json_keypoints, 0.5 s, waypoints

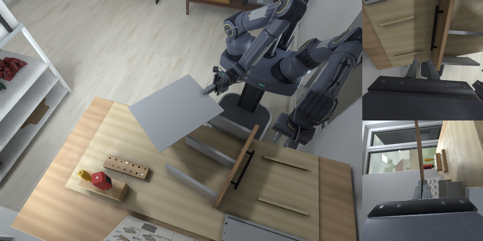R 518 -129 222, 93 -35 0, 0 0 -100, 2. L 601 239 291, 0 0 -100, 0 -100 0, 26. Base. Camera 1063 129 988, -41 -29 -86, -56 83 -2
{"right": {"points": [405.6, -86.2, 221.5, 517.8, -128.8, 233.1, 517.9, -128.8, 210.6]}, "left": {"points": [601.3, 239.3, 410.7, 600.8, 216.3, 290.7, 601.0, 262.3, 290.7]}, "base": [0.0, 0.0, 0.000]}

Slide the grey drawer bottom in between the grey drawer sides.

{"right": {"points": [406.1, -86.3, 220.5, 518.2, -128.8, 232.3, 518.5, -128.9, 212.3]}, "left": {"points": [601.2, 239.3, 410.6, 600.8, 216.4, 290.6, 601.0, 262.4, 290.6]}, "base": [-1.3, 24.2, -0.260]}
